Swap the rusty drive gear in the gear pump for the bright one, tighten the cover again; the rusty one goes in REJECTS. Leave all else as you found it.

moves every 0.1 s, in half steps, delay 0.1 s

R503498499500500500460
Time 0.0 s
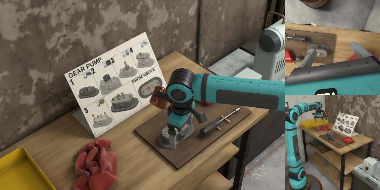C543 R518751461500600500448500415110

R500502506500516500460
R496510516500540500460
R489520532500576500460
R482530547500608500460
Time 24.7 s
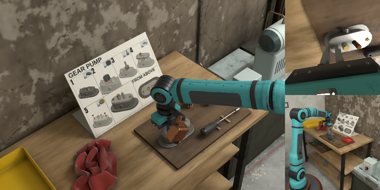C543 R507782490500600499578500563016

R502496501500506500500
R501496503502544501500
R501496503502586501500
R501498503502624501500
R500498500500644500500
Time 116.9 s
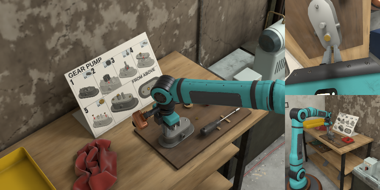C543 R506782491500600500538500408009

R504498500500652500500
R504498500501650498500
R504498500501650498500
R504498500501650498500
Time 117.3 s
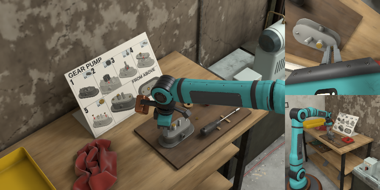C543 R506782491499600500460500409009

R503498497500652500500
R503498497500652500500
R503498497498652499500
R503498499498650499500
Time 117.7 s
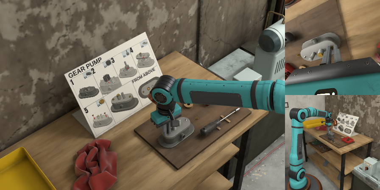C543 R506782491499600501406499466009

R503498499498650499500
R503498499498652499500
R503498499498652499500
R503498499498650499500
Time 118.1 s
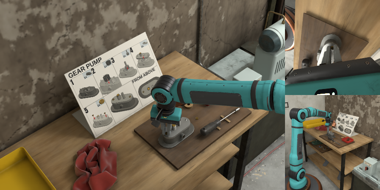C543 R507782491499600500411499545009

R503498499500650500500
R501498498498646499500
R501498498498616499500
R501498498498572499500
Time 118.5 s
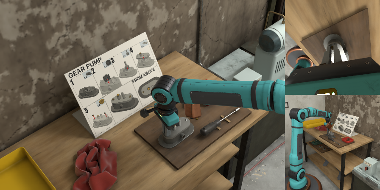C543 R507782491500600500471500596009

hold
hold
hold
hold
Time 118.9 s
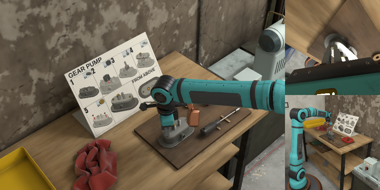C543 R507782491500600500493500600009

R500498500500500500515
R500498500502500501507
hold
R503498499
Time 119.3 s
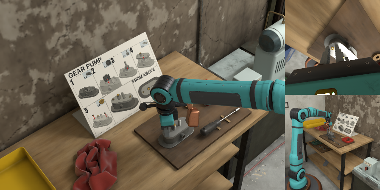C543 R506782491500600500493500600016

R503496499499486502500
R503498499500446500500
R502498501500400500500
R503498499500366500500
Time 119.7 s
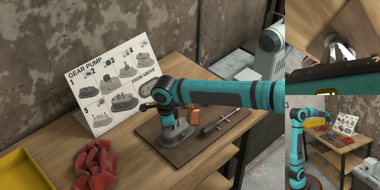C543 R506782491500600500472500596016

R503498499500352500500
R503496499500348500500
R503496499500346500500
R502496501500346500500
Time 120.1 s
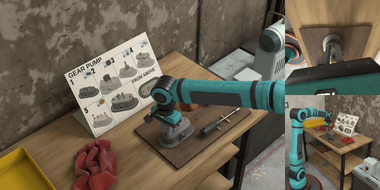C543 R507782491500600500411500546016

R502498501500346500500
R503498499500346500500
R503498499500346500500
R503498499499346502500
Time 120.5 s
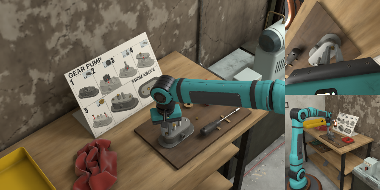C543 R507782491501600500406501465016

R503498499499346502500
R502498501499348502500
R501496498499348502500
R500496500499348502500
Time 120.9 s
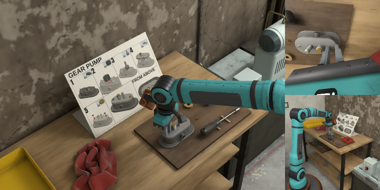C543 R507782491500600500462500408016

R501496498500346500500
R502498501500346500500
R503498499500346500500
R502498501499346502500
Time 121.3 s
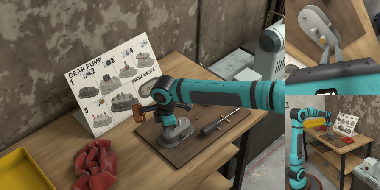C543 R506782491500600500543500410016

R503498499499346502500
R502496501500346500500
R503496499500346500500
R500496500500346500500
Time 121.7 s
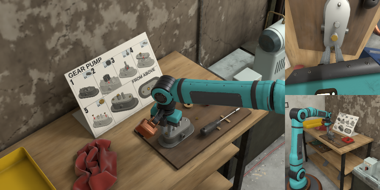C543 R507782491500600500596500471016

R501498498500346500500
R502498501500354500500
R503498499500392500500
hold
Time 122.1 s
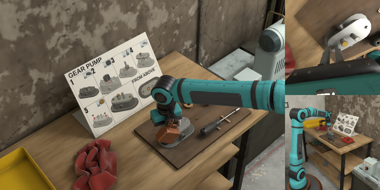C543 R507782491499600500588501547016

hold
hold
hold
hold
R502498501500500500484
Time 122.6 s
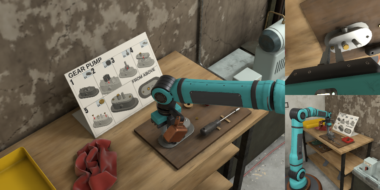C543 R507782491500600500583500556016

hold
R502498501
hold
R502498501500524500500
R502498501500570500500
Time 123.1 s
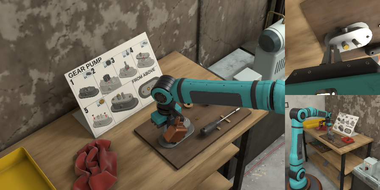C543 R507782491500600500584500555009

R502498501501612498500
R502498501501640498500
R502498501500650500500
R502498501502654501500
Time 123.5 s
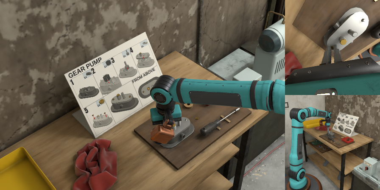C543 R506782491501600500600499493009

R502498501502654501500
R502498501502654501500
R502498501502654501500
R502498501502654501500
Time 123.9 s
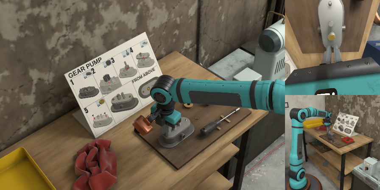C543 R506782491500600500562500422009

R502498501502654501500
R503498499502654501500
R503498499502654501500
R503498499502654501500
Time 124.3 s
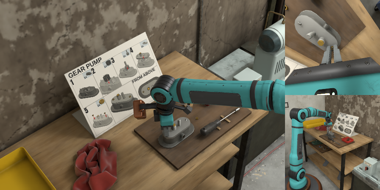C543 R506782491500600500484500401009

R503498499500654500500
R503498499500654500500
R503498499500654500500
R503498499501654498500
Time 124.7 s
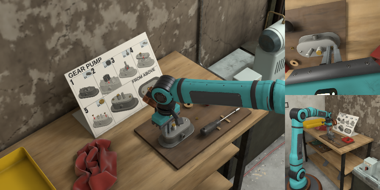C543 R506782491499600500416499446009

R503498499501654498500
R503498499498654499500
R503498499500654500500
R503498499500654500500
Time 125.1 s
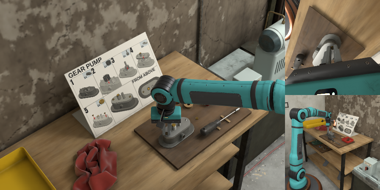C543 R506782491499600500403499526009

R503498499500652500500
R503498499498652499500
R503498499498652499500
R503498499498636499500
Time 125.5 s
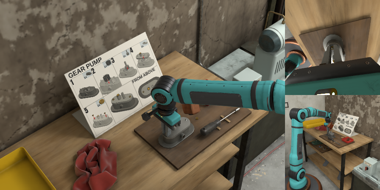C543 R507782491500600501453499588009

R502498501500594500500
R502498501500550500500
hold
hold
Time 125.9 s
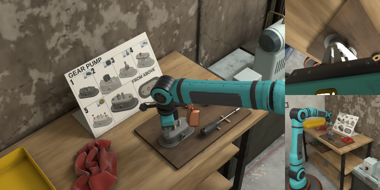C543 R507782491500600500492500600009

hold
R502498501500500500514
R502498501500500500507
R501498498500498500500
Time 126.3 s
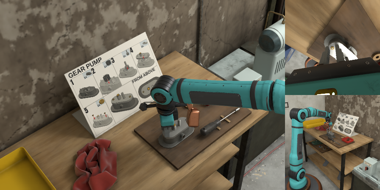C543 R507782491500600500493500600023

R501498498500462500500
R501498498500418500500
R503498499500376500500
R503498499500356500500
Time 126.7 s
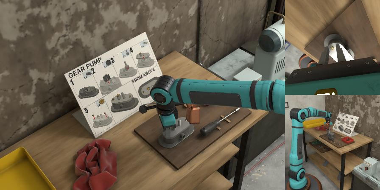C543 R506782491501600500461500592016

R503496499499350502500
R503496499499348502500
R502496501500346500500
R503498499502346501500
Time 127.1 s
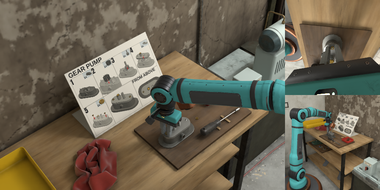C543 R507782491500600500406500535016

R503498499502346501500
R503498499500346500500
R502496501500346500500
R500498500500346500500
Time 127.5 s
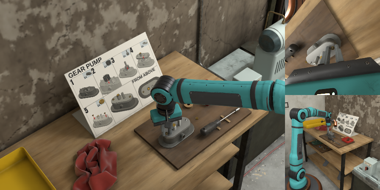C543 R507782491501600500411501454016

R500498500499346502500
R503498499499346502500
R503498499499346502500
R503498499500348500500
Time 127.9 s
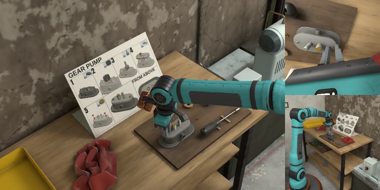C543 R507782491500600500474500403016

R503498499500348500500
R502496501500346500500
R502496501500346500500
R502496501500346500500
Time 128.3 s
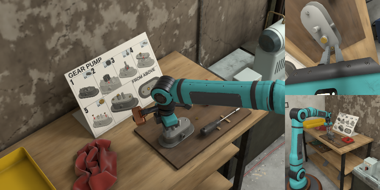C543 R507782491500600501554500416016

R500498500498346499500
R501498498498346499500
R501498498498346499500
R503498499500346500500
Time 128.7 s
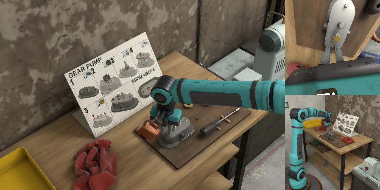C543 R506782491500600500599500483016

R503498499500348500500
R502498501500376500500
R502498501500420500500
hold
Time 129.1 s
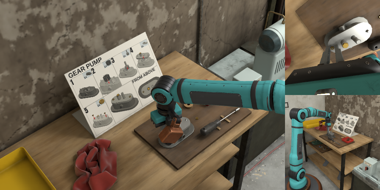C543 R507782491500600500586500552016

hold
hold
hold
R501496498500500500484
hold
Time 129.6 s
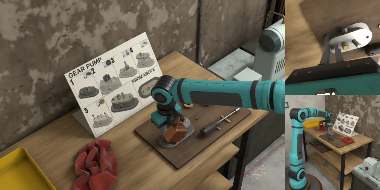C543 R507782491500600500583500556016

hold
hold
R503498499500512500500
R503498499500552500500
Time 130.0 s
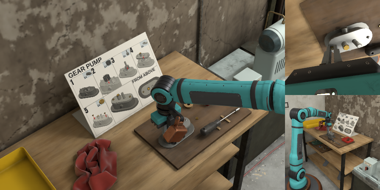C543 R506782491500600500583500556009

R503498499500596500500
R503498499500630500500
R503498499500646500500
R502498501500652500500
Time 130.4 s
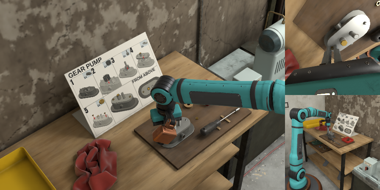C543 R507782491500600500600500501009

R502498501500654500500
R502498501500654500500
R502498501502654501500
R502498501502654501500
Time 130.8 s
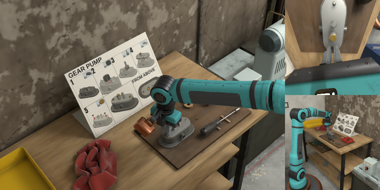C543 R507782491501600500568499427009

R502498501502654501500
R502498501502654501500
R502498501502654501500
R502498501502654501500
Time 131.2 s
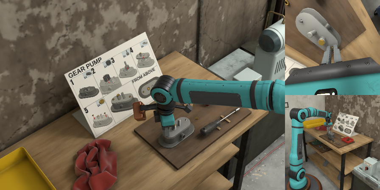C543 R507782491500600500492500400009

R502498501502654501500
R502498501502652501500
R502498501501652498500
R502498501501654498500
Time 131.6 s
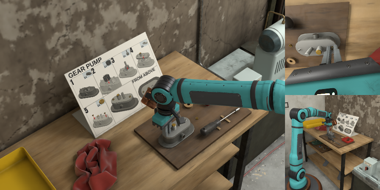C543 R507782491500600500421500439009

R502498501501654498500
R502498501501654498500
R502498501503654499500
R502498501500654500500
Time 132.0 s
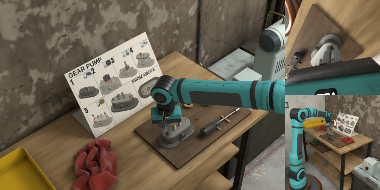C543 R507782491500600500401500517009

R502498501500654500500
R502498501500654500500
R502498501500654500500
R502498501500648500500
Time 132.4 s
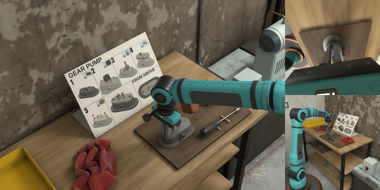C543 R506782491500600500447500585009

R502498501500612500500
hold
hold
R502496501500508500500
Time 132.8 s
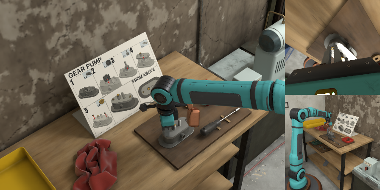C543 R506782491500600500492500600009

hold
hold
hold
R502496501500498500514
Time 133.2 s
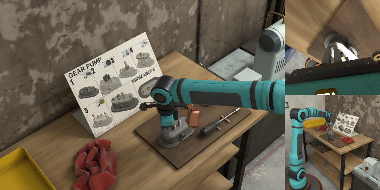C543 R506782491500600500494500600009

R502496501500498500507
hold
hold
R503498499500480500500
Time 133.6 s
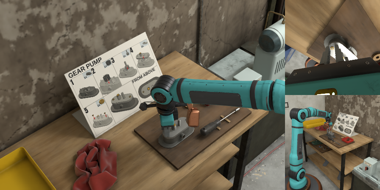C543 R507782491500600500493500600016

R503498499500436500500
R503498499500392500500
R501498498500362500500
R501498498500350500500
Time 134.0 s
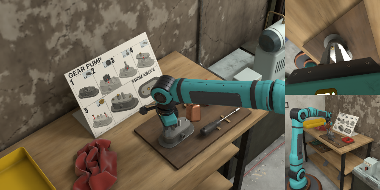C543 R507782491500600500451500587016

R501498498500348500500
R503498499500346500500
R503498499500346500500
R503498499499346502500
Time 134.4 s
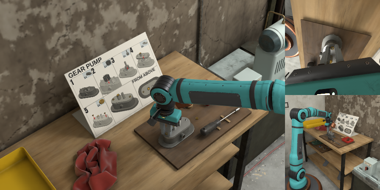C543 R506782491501600500403501523016

R502498501499346502500
R502498501499346502500
R502496501501346503500
R503496499502346501500
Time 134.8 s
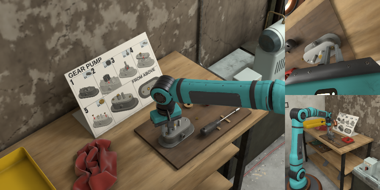C543 R506782491501600500418500443016

R503496499500348500500
R503498499500348500500
R502498501500346500500
R502498501499346502500
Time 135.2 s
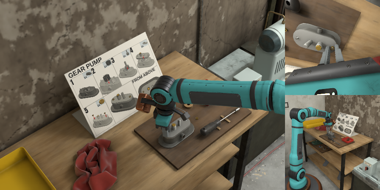C543 R507782491501600500486501401016

R503496499499346502500
R501498498498346499500
R501498498498346499500
R500498500498346499500
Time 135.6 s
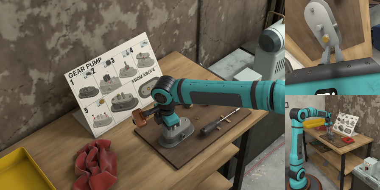C543 R507782491500600500564500423016

R502498501500346500500
R502496501500348500500
R503498499500348500500
R501498498500346500500
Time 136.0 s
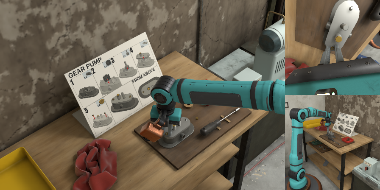C543 R507782491500600501600500495016

R503498499498360499500
R502498501500400500500
R502496501
hold
